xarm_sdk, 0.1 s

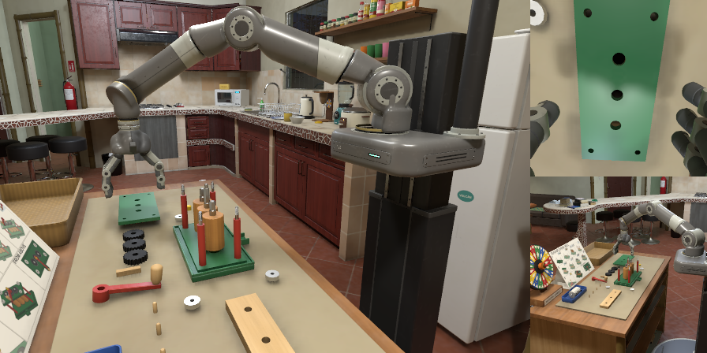R 637 -427 108, 0 0 -100, 99 -11 0, 127, tips 0 -76 176, 30 75 178, 0 74 178, -30 74 178. Base. Camera 754 646 412, -46 -85 -26, -88 47 0
arm.set_servo_cartesian([637.2, -426.6, 107.8, -180.0, 0.1, 83.7])
arm.set_gripper_position(711)
arm.move_thumb(0.0, -76.4, 175.8)
arm.move_index(30.3, 74.9, 178.1)
arm.move_middle(0.0, 74.4, 177.8)
arm.move_ring(-30.3, 74.5, 177.8)
base.move(0.0, 0.0, 0.0)

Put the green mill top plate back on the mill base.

arm.set_servo_cartesian([636.4, -426.6, 79.7, -179.9, 0.0, 83.7])
arm.set_gripper_position(710)
arm.move_thumb(0.0, -77.2, 176.0)
arm.move_index(30.3, 74.1, 178.6)
arm.move_middle(0.0, 74.2, 178.1)
arm.move_ring(-30.3, 75.1, 178.2)
base.move(-0.2, 0.0, 0.0)
